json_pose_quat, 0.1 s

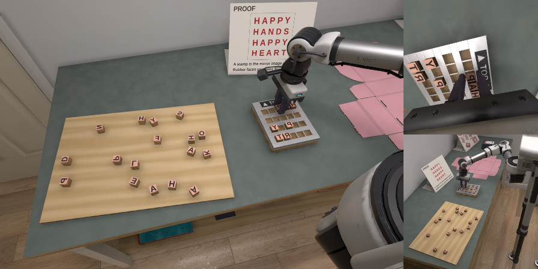R 667 -153 47, -1 0 -100, 100 0 -1, 26. Base. Camera 244 208 612, 55 -13 -83, -24 -97 0
{"arm": {"position": [0.667, -0.153, 0.047], "rotation": [0.003, -0.706, -0.708, 0.003], "gripper": 0.026}, "base": [0.000, 0.000, 0.000]}

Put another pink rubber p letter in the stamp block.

{"arm": {"position": [0.667, -0.150, 0.065], "rotation": [0.003, -0.710, -0.705, 0.003], "gripper": 0.031}}
